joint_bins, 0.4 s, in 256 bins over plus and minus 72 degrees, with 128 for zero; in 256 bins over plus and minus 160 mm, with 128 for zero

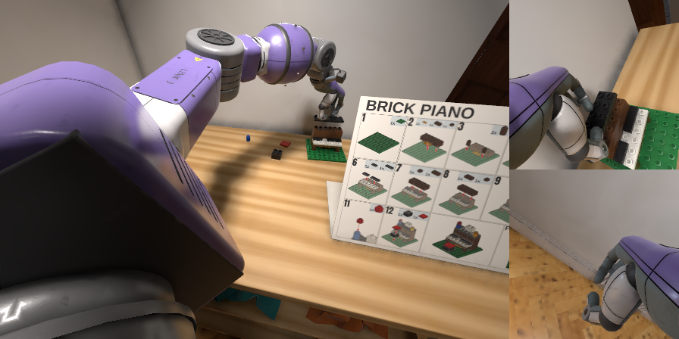R joints 49 124 4 97 -82 77 -131, 455 -491 326, 0 0 -100, 76 -65 1, 7, tips 17 31 107, 18 63 108, 6 44 74, -10 40 66. L joints -37 127 64 53 103 -50 5, 687 471 110, -1 -1 -100, -99 -13 1, 16, tips 17 -25 107, 17 -67 108, 7 -45 63, -10 -43 56. Torso joints 261. Base. Head 60 40. Camera 172 73 392, 38 66 -64, 87 -50 0

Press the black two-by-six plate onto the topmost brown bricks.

128 128 128 128 128 128 128 17 128 128 128 128 128 128 128 128 128 128 128 128 122 131 129 124 130 132 125 1 128 128 128 128 128 128 128 128 128 128 128 128 128 128 128 128 128 128
